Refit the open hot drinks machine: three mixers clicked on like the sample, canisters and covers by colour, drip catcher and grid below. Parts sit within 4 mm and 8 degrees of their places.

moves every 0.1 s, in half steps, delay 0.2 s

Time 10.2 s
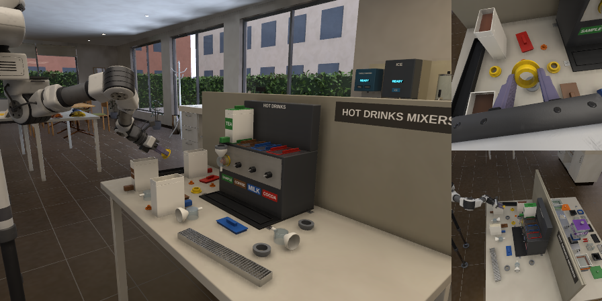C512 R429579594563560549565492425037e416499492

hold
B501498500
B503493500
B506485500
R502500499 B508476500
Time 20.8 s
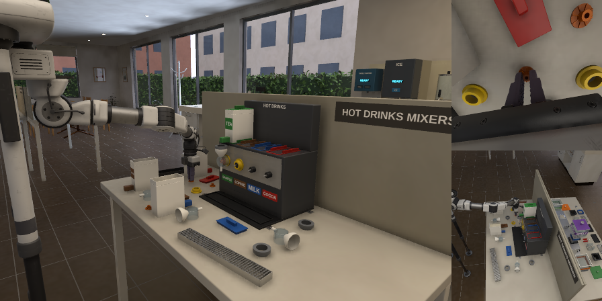C512 R454617620502600499562498421011e442526535

R537412425510492455500e527394412
R539420415511492453500e515394411
R539426409513492456500e508408405
R540434402514490460500e507434388
R541442399515490462500e507468375
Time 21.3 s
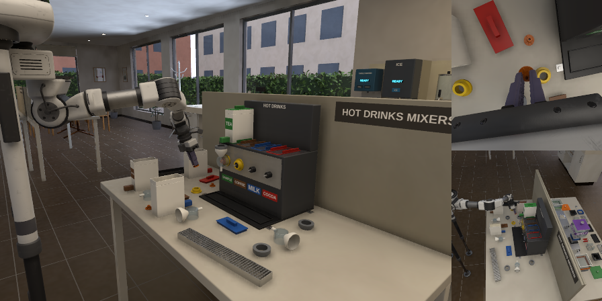C512 R463595604535593509562483424011e448504517

R544448397516490464500e503490361
R546454396519488465500e495510350
R549460393522488463500e483516347
R551468394525488464500e469524346
R555482396530488466500e456548342
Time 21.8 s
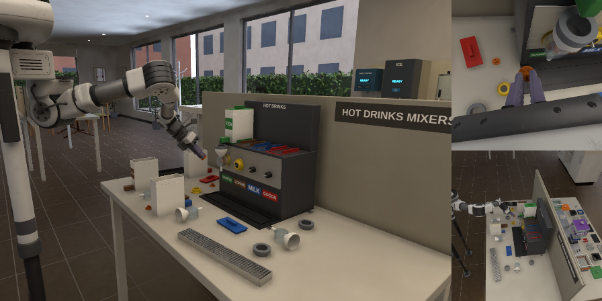C512 R475578574565570529562473426011e448496473

R557494405537488465500e444584340
R560510421544488466500e433638355
R562524444552488469500
R558536477552492475500e425708430
R550540503551498480500e433706485
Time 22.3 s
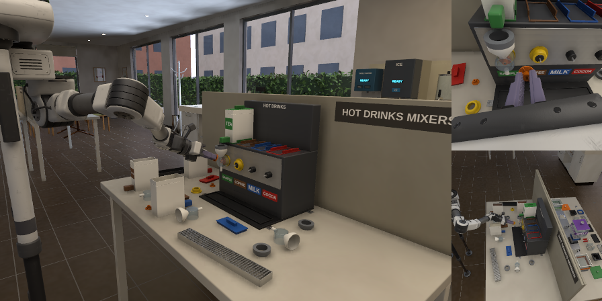C512 R490574550578532554561480424011e432524435

R545534521541502487500
R542526529526502494500
R529516524513502498500
R512508512
hold
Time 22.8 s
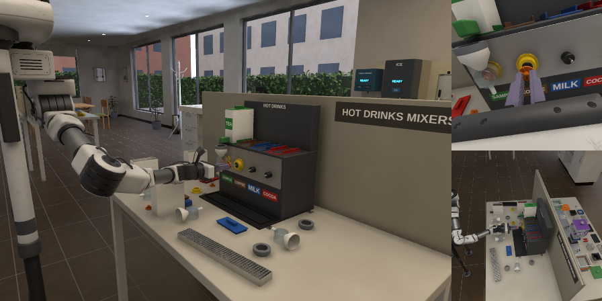C512 R503581553580500561561501420011e422560438

hold
R503500501
R509500505
R515498508
R517498512
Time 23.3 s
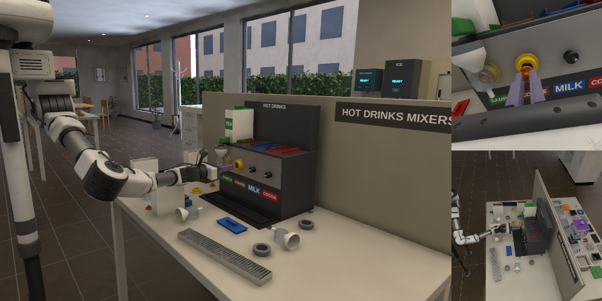C512 R504581554580499560560501420011e422561438

R518500514
R518502516
R518500516e515500517
R517500512e511500515
R513500509e510498511
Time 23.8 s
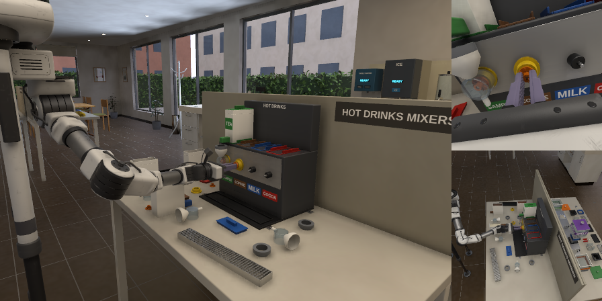C512 R510581558580500560560501420011e426561443

Re509498509
hold
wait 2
R517500512
R520500515
R524500518
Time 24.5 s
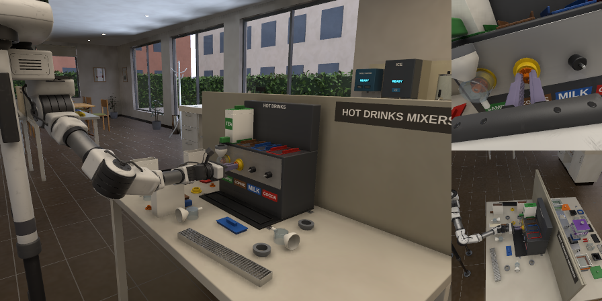C512 R510581558580500560560501420011e426561443

R526500518
hold
hold
R511500508e507496506
R499500498e500492496
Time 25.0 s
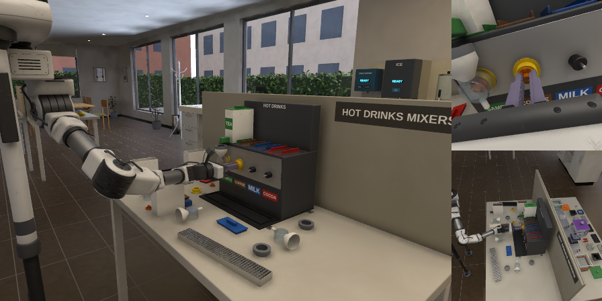C512 R510581558580500560560501420011e427561443

R496500497e500494496
Re499498498
hold
hold
R497500499500500500513
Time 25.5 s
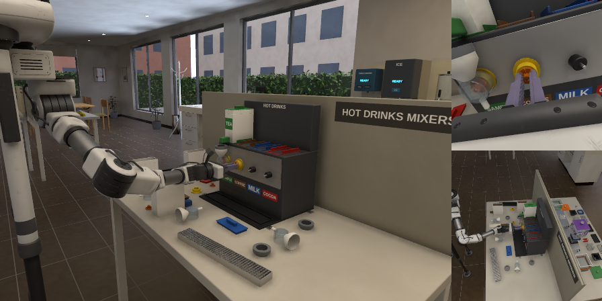C512 R510581558580499560560501420011e427560443

R498500501
hold
R500500500
hold
hold
hold
